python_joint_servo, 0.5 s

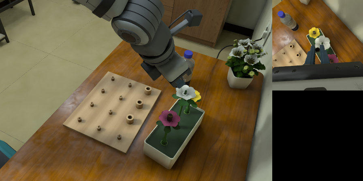R joints -31 44 80 33 33 122, 653 431 239, 22 48 -85, 90 -43 0, 12. Torso joints 524. Camera 803 25 631, -38 58 -72, 81 58 4
arm.servo_j([-0.538, 0.768, 1.398, 0.572, 0.580, 2.130])
arm.gripper.move(0.012)
torso.move(0.524)

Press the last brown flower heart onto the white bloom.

arm.servo_j([-0.527, 0.807, 1.344, 0.560, 0.582, 2.156])
arm.gripper.move(0.000)
